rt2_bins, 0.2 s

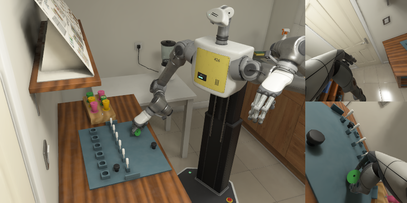R 450 -255 907, 3 -37 -93, 100 -3 5, 28, tips 13 19 134, 16 78 136, 7 48 68, -11 47 60. L 510 484 1426, 0 0 -100, -100 0 0, 104, tips 9 10 133, 25 -112 135, 7 -113 135, -11 -113 131. Base. Camera 1328 794 1901, -60 -63 -49, -73 68 2

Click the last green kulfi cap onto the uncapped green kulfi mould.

0 128 127 128 155 128 128 223 128 128 128 128 128 128 128 128 128 128 128 128 128 128 128 128 128 128 0 128 128 128 128 128 128 128 128 128 128 128 128 128 128 128
